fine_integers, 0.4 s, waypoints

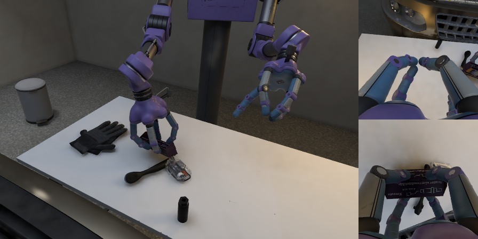R 764 -270 78, 5 25 -97, 100 7 7, 56, tips 0 -38 178, 37 -1 178, -1 37 178, -37 1 178. L 845 59 263, 74 -35 -57, 11 -78 62, 10, tips 0 15 179, 15 0 179, 0 -15 179, -140 0 161. Camera 1471 -210 623, -85 1 -53, -1 100 4
76357,-27006,7764,-20310,-21984,-3286,5589,0,-3843,17762,3732,-107,17800,-51,3706,17771,-3673,51,17756,84522,5932,26340,23286,4828,9846,1026,0,1498,17907,1492,1,17884,0,-1488,17885,-13997,-37,16056

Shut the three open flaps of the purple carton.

76130,-27263,5557,-20020,-22214,-3226,4082,0,-3074,17465,2831,670,17476,711,2886,17461,-2890,-630,17446,84527,5940,26331,23285,4826,9843,1055,0,1436,17933,1547,1,17910,1,-1541,17910,-14008,-2,16049
